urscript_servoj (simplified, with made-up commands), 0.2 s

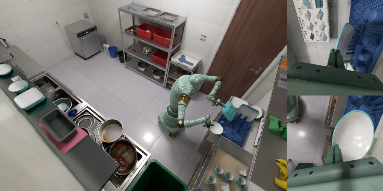R joints 64 77 -39 120 117 -100 137, 479 -351 986, 35 19 -92, 85 34 40, 2. L joints 114 19 -121 120 36 -105 -133, 585 35 1015, 98 -15 -13, -9 25 -96, 3. Torso joints 254. Base. Camera 187 -1421 2499, -32 56 -76, 87 50 1
right: servoj([1.1154, 1.3518, -0.6800, 2.0957, 2.0395, -1.7400, 2.3979])
right: rq_move(249)
left: servoj([1.9817, 0.3376, -2.1041, 2.1014, 0.6281, -1.8244, -2.3137])
left: rq_move(249)
set_torso([0.254])
set_base([0.000, 0.000, 0.0000])

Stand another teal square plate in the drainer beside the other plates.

right: servoj([1.1127, 1.3553, -0.6777, 2.0981, 2.0375, -1.7330, 2.3946])
right: rq_move(255)
left: servoj([1.9876, 0.3348, -2.0992, 2.1035, 0.6309, -1.8391, -2.3181])
left: rq_move(255)
